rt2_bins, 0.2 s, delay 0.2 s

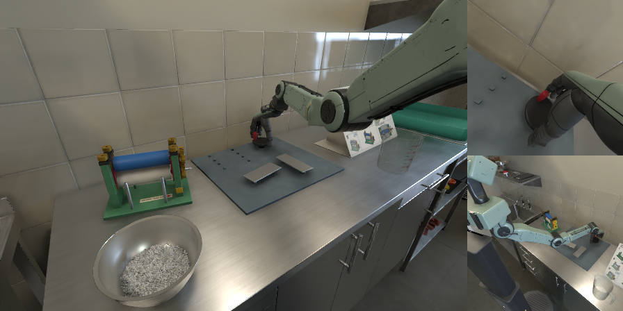R 699 -461 52, 0 0 -100, 92 -39 0, 102, tips 19 -5 149, 27 116 150, 5 116 150, -16 117 146. Base. Camera 209 378 448, 55 -71 -45, -79 -61 -2

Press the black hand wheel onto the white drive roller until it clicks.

0 128 128 128 128 128 128 31 128 128 128 128 128 128 128 128 128 128 128 128 128 128 128
